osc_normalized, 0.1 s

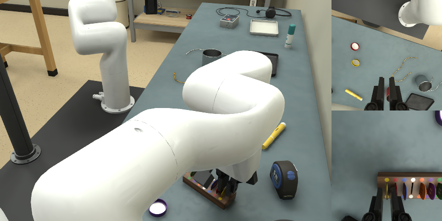R 508 -88 55, -1 -2 -100, -89 46 0, 12. L 235 252 300, 0 0 -100, -30 95 0, 7. Camera 514 -540 552, -24 78 -58, 96 28 -1

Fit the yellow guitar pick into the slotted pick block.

[0.001, 0.002, 0.051, 0.000, 0.000, 0.000, 0.64, 0.000, 0.000, 0.000, 0.000, 0.000, 0.000, 0.81]
